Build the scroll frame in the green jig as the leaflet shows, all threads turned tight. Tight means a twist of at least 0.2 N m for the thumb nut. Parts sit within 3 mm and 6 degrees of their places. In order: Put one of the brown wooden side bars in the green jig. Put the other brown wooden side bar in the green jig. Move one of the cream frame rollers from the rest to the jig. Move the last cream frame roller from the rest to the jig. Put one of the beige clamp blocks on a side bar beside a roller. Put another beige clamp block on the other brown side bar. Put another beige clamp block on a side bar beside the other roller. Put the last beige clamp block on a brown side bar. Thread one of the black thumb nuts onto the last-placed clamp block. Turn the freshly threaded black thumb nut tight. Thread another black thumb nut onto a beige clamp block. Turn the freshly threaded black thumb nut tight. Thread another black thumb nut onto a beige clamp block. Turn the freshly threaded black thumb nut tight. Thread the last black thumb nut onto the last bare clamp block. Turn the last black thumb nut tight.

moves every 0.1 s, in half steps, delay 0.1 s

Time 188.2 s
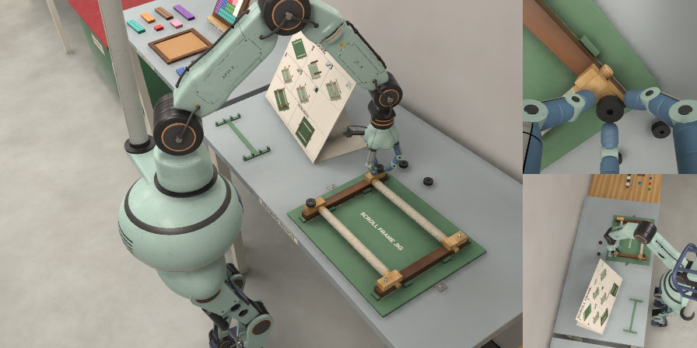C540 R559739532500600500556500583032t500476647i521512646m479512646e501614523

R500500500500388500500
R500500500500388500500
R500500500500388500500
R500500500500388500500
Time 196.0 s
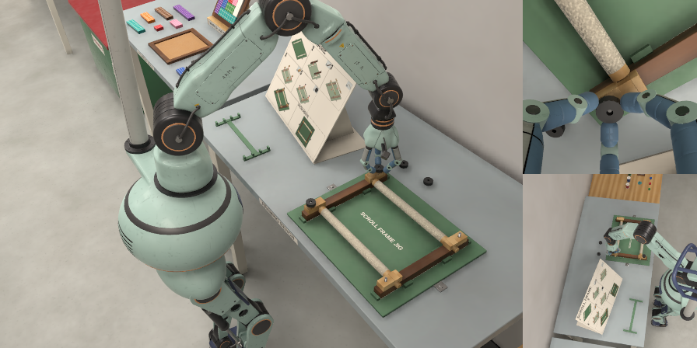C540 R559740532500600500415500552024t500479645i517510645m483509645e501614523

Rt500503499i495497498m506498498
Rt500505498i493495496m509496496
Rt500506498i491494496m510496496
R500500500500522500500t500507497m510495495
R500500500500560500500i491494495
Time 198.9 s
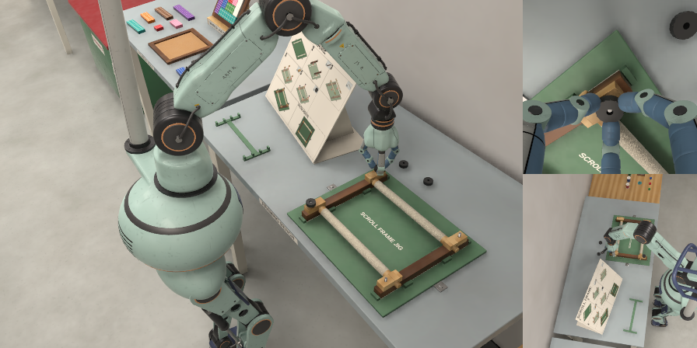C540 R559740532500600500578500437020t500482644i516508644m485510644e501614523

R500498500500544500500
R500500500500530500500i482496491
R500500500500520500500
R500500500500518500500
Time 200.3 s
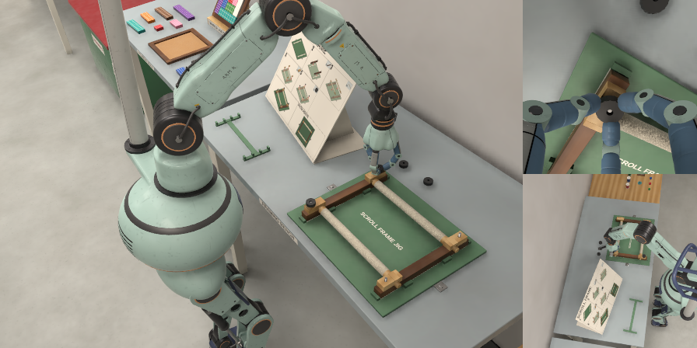C540 R559740532500600500550500413020t500482644i516508644m486510644e501614523

R500500500500522500500
R500500500500490500500
hold
hold
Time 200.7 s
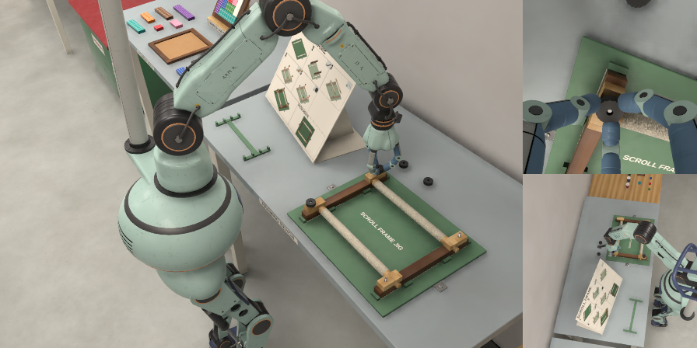C540 R559740532500600500542500409020t500482644i516508644m485510644e501614523

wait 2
Rt500505498i491498496m506493496
Rt500499500i499500500m501500500
Rt500498500i502501500m498501500
Rt500498500
Ri501502500m498500500
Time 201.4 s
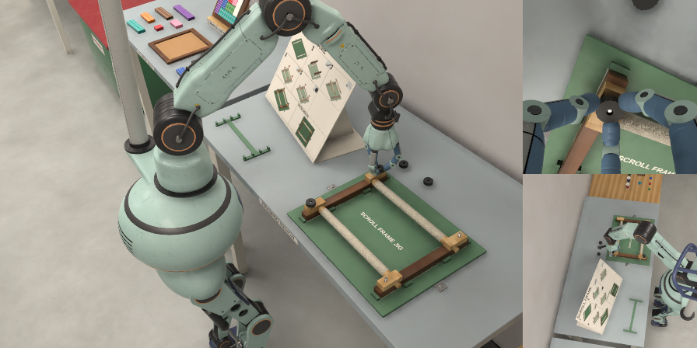C540 R559740532500600500544500410023t500480645i517508645m484511645e501614523

Rt500499500
Ri500501500
hold
Rt500499500i501501500m498500500
Rt500498501i502502501m497501501
Rt500497501i503502501m496502501
R500488500t500497502i503502502
R500466500m498501501
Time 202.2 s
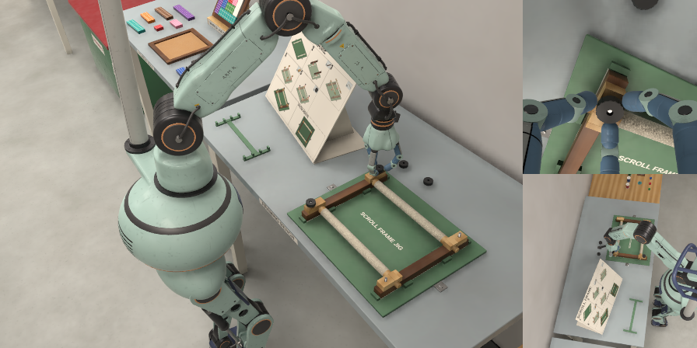C540 R559740532500600500544500410029t500477645i520512645m480512645e501614523

R505448505500490500500t500495501i504502501m496502501
R514438511500468500500
R529446519500446500500
R541462530500428500500
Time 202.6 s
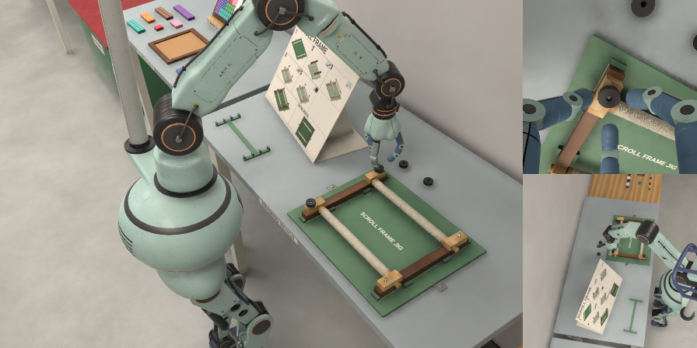C540 R560730533500600500553500415038t500472647i523514647m477513646e497610523

R549484535500420500500
R548502537500416500500
R547518535500416500500
R543528532500416500500
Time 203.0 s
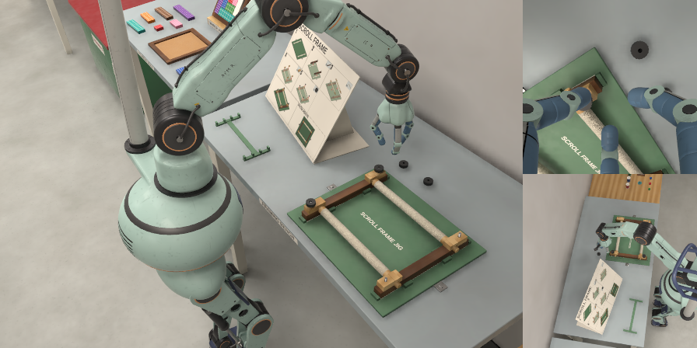C540 R569726540500600500591500457040t500471647i524514647m476514647e500614526

R538540529500418500500
R532552526500416500500
R525558521500428498500
R514556513502452498500
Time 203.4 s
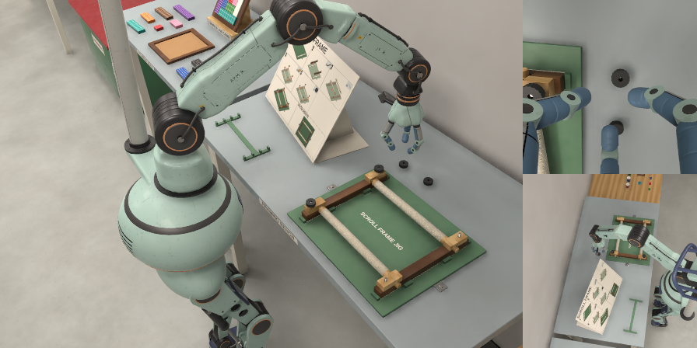C540 R578734547499600499598501519040t500471647i524514647m476514647e508625530

R505540505502474500500
R502518500
R500504498500498498500
hold
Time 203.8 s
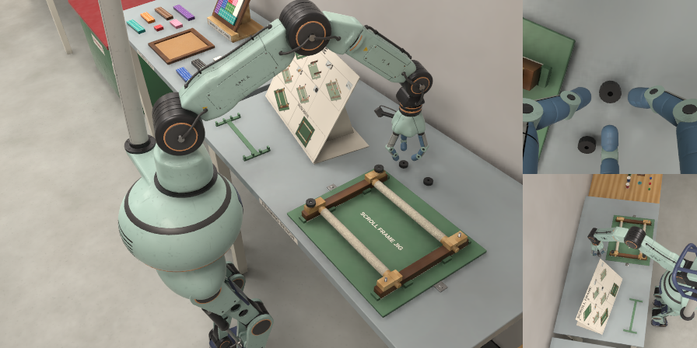C540 R580743548499600500591501542041t500471647i524514647m476514647e511631531

hold
R500512502t500503499i497498499m503499499
R500526502498500500500t500506498i493496498m507496498
R500532500t500502499i498499499m502499499
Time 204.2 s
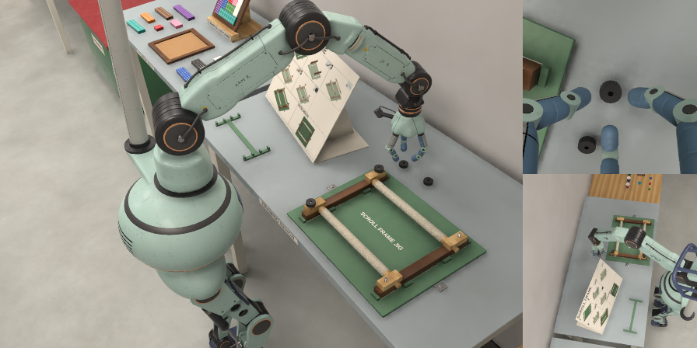C540 R580744548500600500591500542040t500472647i524514647m476514646e512631531

R500530500t500504499i495497498m505497498
R500522500t500499500i500500501m500500501
R500516500t500503499i496497499m504498499
R500510500t500498502i503502502m497502502
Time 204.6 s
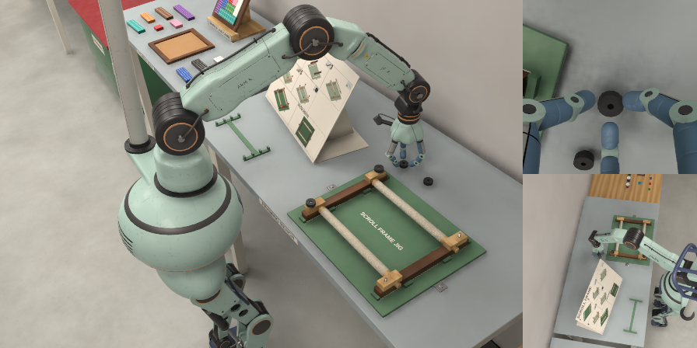C540 R580750548500600499591500542029t500476645i519511645m481511645e513635532

Rt500499501
hold
Rt500505500i496498500m503498500
Rt500504500i496497500
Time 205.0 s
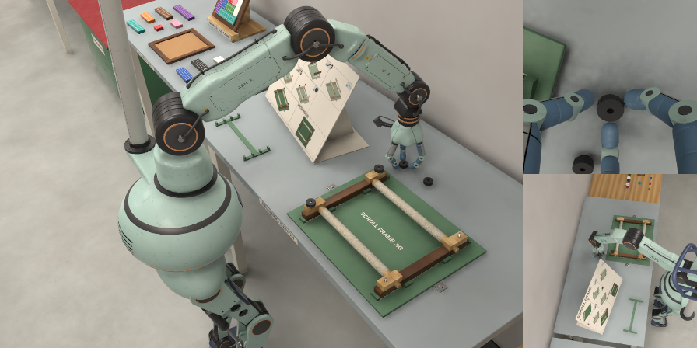C540 R580751548500600499591500542034t500475646i521512647m478513647e514635532

Rt500504500i495497500m504497500
Rt500505500i496498500m504498500
Rt500501500i499500500m501500500
Rt500503499i495497498m504498498
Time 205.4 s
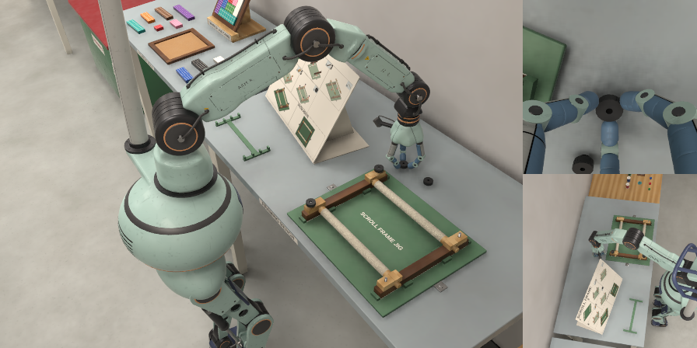C540 R580751548500600499591500542024t500480646i517510647m482510647e514635532

Rt500504498i493496496m506496497
hold
Rt500505498i493496497m506496497
hold
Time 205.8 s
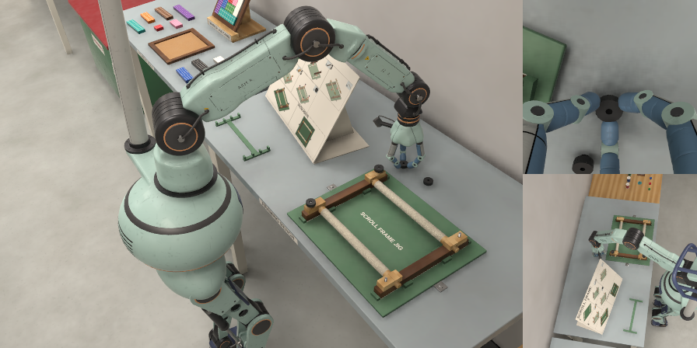C540 R580751548500600499591500542021t500481646i515509646m483509646e514635532

Ri494497498
R500496500
R500478500
R499460496
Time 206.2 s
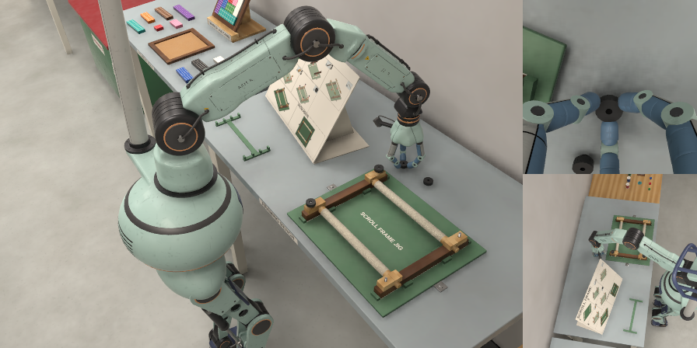C540 R580751548500600499591500542021t500481646i515509646m483509646e514635532

R495450483
R490450466500496500500
R483456434500484500500
R474464408500472502500
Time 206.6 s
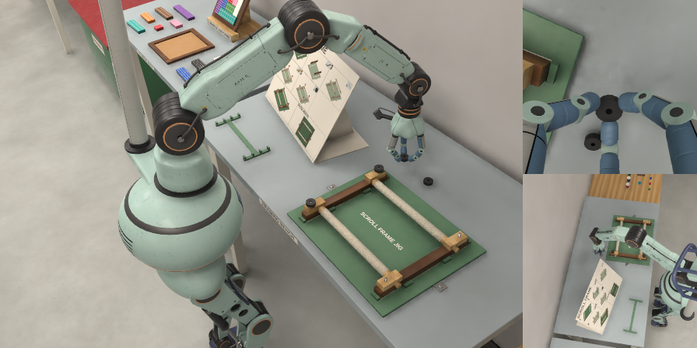C540 R579741545501600500590500543021t500481646i515509646m483509646e510628529

R467470387500460502500
R465478378500450502500
R464484372500442500500
R462488371500440500500
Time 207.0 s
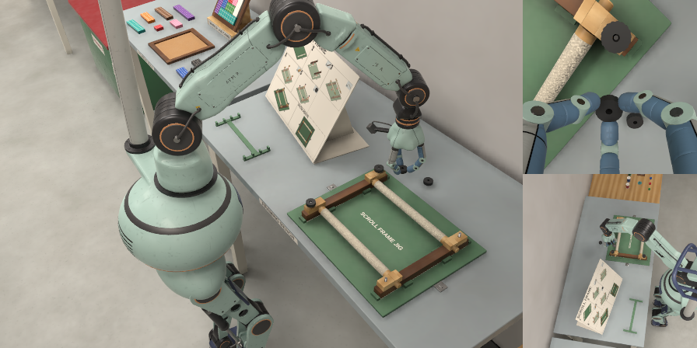C540 R572735522500600500575500567021t500481646i515509646m483509646e505618518

R461490373498438502500
R462490371498434502500
R463486374498434500500
R463480374498434500500
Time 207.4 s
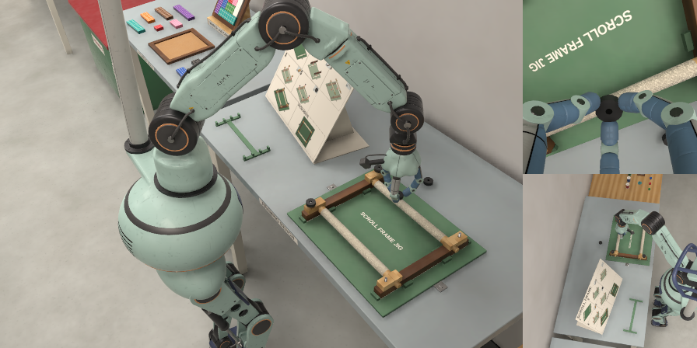C540 R564732494500600501537499593021t500481646i515509646m483509646e501612504

R461482375498438502500
R461482373498440502500
R463488374500442502500
R465494378500448500500
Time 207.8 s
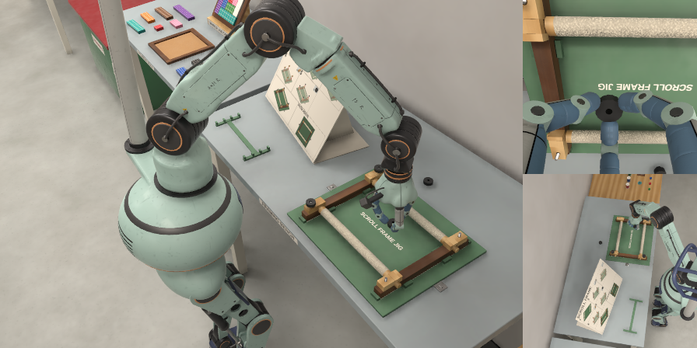C540 R556728467500600500491500600021t500481646i515509646m483509646e496609491

R467506389498458500500
R472518408498470500500
R481530438498484502500
R488536463
